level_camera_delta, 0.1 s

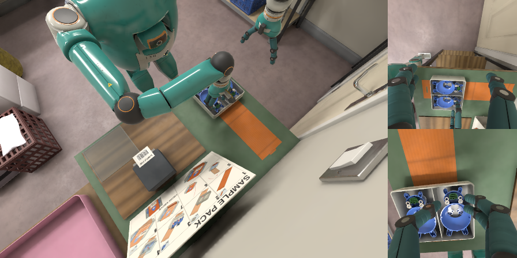R 78 688 347, 4 100 -3, -80 1 -60, 43, tips 0 -30 146, 12 31 147, -12 29 147. L 235 583 520, 1 100 0, 65 0 -76, 126, tips 0 75 145, 12 -74 147, -12 -74 147. Base. Camera 759, -3 95 31, 100 4 0

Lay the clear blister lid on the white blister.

R500494500500500500501t500499500i500500500m500501500 L500500500
